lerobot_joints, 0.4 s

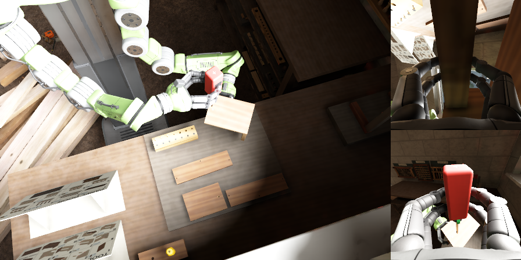R joints -38 28 54 45 93 -90 68, 441 366 1388, -21 96 -16, 98 21 0, 35, tips 18 -23 145, 18 28 146, -18 28 146, -18 -23 145. L joints 74 -8 27 74 128 -138 -132, 390 428 1017, 80 -53 -27, 56 82 6, 53, tips 20 33 146, 18 -35 146, -18 -34 146, -18 35 146. Torso joints 827. Base. Camera 901 188 2208, -37 10 -92, 30 95 -2
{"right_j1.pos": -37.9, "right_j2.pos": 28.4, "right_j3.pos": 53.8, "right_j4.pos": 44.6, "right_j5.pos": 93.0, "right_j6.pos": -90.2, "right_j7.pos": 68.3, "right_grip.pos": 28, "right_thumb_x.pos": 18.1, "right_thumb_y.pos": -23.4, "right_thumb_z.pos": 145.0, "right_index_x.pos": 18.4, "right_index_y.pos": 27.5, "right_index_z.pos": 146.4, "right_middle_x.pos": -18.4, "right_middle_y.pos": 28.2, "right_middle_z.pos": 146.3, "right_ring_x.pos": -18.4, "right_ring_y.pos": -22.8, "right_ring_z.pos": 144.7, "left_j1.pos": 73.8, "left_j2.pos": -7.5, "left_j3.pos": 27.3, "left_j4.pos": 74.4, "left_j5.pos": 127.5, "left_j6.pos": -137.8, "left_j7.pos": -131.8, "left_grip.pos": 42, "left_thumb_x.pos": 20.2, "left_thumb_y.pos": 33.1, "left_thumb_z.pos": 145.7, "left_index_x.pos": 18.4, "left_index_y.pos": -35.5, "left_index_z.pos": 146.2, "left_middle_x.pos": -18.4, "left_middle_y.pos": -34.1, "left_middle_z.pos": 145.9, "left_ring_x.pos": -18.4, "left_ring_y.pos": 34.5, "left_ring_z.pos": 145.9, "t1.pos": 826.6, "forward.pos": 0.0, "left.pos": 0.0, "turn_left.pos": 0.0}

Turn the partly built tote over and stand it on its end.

{"right_j1.pos": -30.2, "right_j2.pos": 4.4, "right_j3.pos": 69.1, "right_j4.pos": 63.6, "right_j5.pos": 82.2, "right_j6.pos": -88.4, "right_j7.pos": 80.8, "right_grip.pos": 16, "right_thumb_x.pos": 18.5, "right_thumb_y.pos": 14.6, "right_thumb_z.pos": 123.6, "right_index_x.pos": 18.4, "right_index_y.pos": -26.0, "right_index_z.pos": 112.0, "right_middle_x.pos": -18.4, "right_middle_y.pos": -25.6, "right_middle_z.pos": 112.8, "right_ring_x.pos": -18.4, "right_ring_y.pos": 26.3, "right_ring_z.pos": 113.1, "left_j1.pos": 64.7, "left_j2.pos": -14.2, "left_j3.pos": 38.6, "left_j4.pos": 89.7, "left_j5.pos": 111.4, "left_j6.pos": -141.4, "left_j7.pos": -115.4, "left_grip.pos": 30, "left_thumb_x.pos": 18.6, "left_thumb_y.pos": -6.8, "left_thumb_z.pos": 128.0, "left_index_x.pos": 15.4, "left_index_y.pos": 21.0, "left_index_z.pos": 116.2, "left_middle_x.pos": -21.4, "left_middle_y.pos": 20.9, "left_middle_z.pos": 116.9, "left_ring_x.pos": -21.4, "left_ring_y.pos": -20.5, "left_ring_z.pos": 115.9, "t1.pos": 827.0, "forward.pos": 0.1, "left.pos": 0.2, "turn_left.pos": 0.0}
